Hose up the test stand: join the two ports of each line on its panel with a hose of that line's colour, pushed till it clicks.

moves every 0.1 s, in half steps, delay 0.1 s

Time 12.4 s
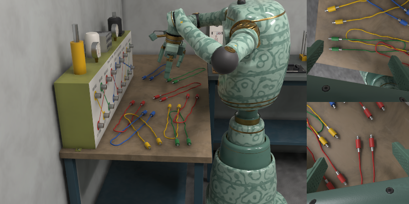C523 R517650718466587464423496563110e563610804 L512625610483598502512500599110e559596551

R523516516507506486500e504504504
R511508509505504492500
hold
R502500500
hold
hold
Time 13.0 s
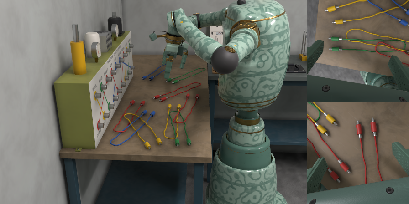C523 R521653720472591469425500567110e564611804 L512625610483598502512500599110e558596551

R496506500500500500494
R488516499500500500475
R478530501
R468542504500498502474
R458556505
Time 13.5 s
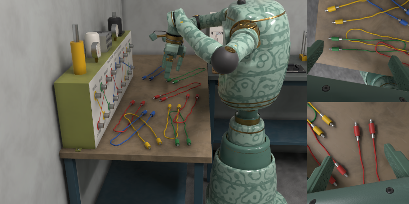C523 R517659721472591469425500566070e564613803 L512625610483598502512500599110e558596551

R452562505498500500481
R456558503
R464550502500500502494
R474534502
R486520503
